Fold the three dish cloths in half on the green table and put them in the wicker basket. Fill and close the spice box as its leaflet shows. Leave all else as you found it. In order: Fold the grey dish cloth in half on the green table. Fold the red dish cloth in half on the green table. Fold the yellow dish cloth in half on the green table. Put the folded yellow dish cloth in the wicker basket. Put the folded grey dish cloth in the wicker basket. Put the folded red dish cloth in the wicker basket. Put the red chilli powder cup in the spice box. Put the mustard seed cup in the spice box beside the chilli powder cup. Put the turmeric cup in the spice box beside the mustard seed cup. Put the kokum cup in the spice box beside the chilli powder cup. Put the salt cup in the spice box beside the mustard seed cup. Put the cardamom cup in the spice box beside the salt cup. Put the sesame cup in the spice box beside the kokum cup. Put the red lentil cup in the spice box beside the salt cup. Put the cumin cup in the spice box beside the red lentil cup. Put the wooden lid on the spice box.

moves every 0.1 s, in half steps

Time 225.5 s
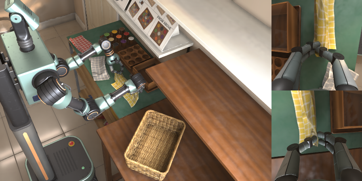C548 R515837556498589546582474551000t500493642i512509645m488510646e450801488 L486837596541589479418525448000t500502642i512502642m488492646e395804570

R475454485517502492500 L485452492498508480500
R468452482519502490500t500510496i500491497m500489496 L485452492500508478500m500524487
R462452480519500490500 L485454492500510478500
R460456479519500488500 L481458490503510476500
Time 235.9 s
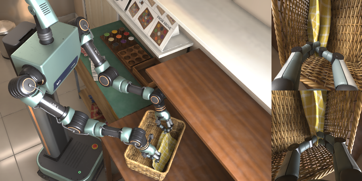C548 R540840438542591499585460465000t500493643i512508646m488510647e439792462 L559840482527590465415540535000t500501642i512501643m488493646e473792542

R473524511506502517500 L473524511510500517500
R473524511506502517500 L471522511510500515500
R473522511506500517500 L473522511508500515500
R473520511504500515500 L473522511509500513500
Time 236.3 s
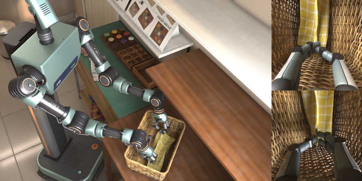C548 R534846441528596503589475462000t500493643i512508646m488510647e440791461 L552847485515595473411525538000t500501642i512501643m488493646e474791541

R475518511505500513500 L477518512509500511500
R475518511505500513500 L475518509507500511500
R477516510505500513500 L477514508507498511500
R479516510505500511500 L477516510507498511500
